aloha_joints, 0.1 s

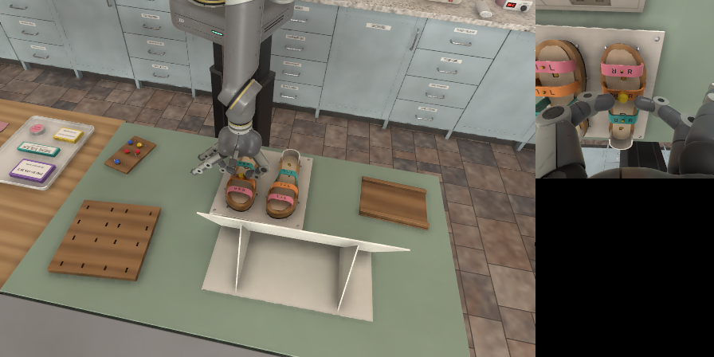R joints -51 49 -6 125 36 9 77, 345 284 87, 0 1 -100, 33 -94 -1, 27, tips 0 -27 158, 30 125 157, 0 24 160, -30 124 158. Torso joints 959. Base. Camera 919 664 847, -59 -30 -75, -51 86 6
[-0.882, 0.852, -0.105, 2.180, 0.636, 0.152, 1.340, 0.18, 0.000, -0.027, 0.158, 0.030, 0.125, 0.157, 0.000, 0.024, 0.160, -0.030, 0.124, 0.158, 0.959, 0.000, 0.000, 0.000]

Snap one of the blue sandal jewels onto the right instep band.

[-0.862, 0.795, -0.124, 2.221, 0.613, 0.176, 1.315, 0.18, 0.000, -0.026, 0.158, 0.030, 0.125, 0.157, 0.000, 0.024, 0.159, -0.030, 0.124, 0.157, 0.959, 0.000, 0.000, 0.000]
